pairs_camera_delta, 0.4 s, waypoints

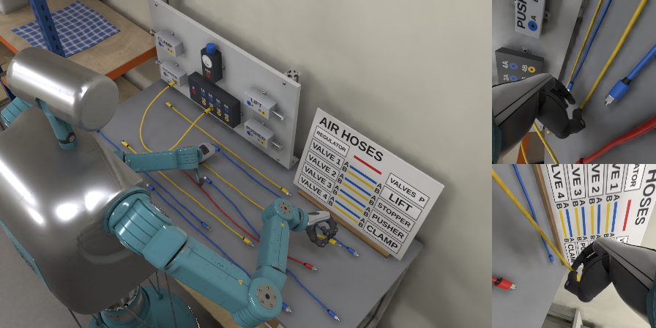R 248 227 1408, 51 80 32, 68 -60 41, 0, tips 17 37 106, 19 54 108, 7 45 63. L -164 -16 1731, -30 28 91, -68 60 -41, 6, tips 18 -32 107, 18 -62 108, 7 -44 75. Base. Camera 1337, 0 -64 -77

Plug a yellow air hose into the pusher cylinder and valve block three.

R: position x=+0 y=+0 z=+0 thumb thumb_x=+0 thumb_y=+4 thumb_z=-2 index index_x=+0 index_y=-4 index_z=-3 middle middle_x=+0 middle_y=+0 middle_z=+0 | L: position x=+0 y=+11 z=+15 rotation rx=+0.1 ry=+0.1 rz=+0.0 grip=+1 thumb thumb_x=+0 thumb_y=+0 thumb_z=+1 index index_x=+0 index_y=+0 index_z=+0 middle middle_x=+0 middle_y=+0 middle_z=+0
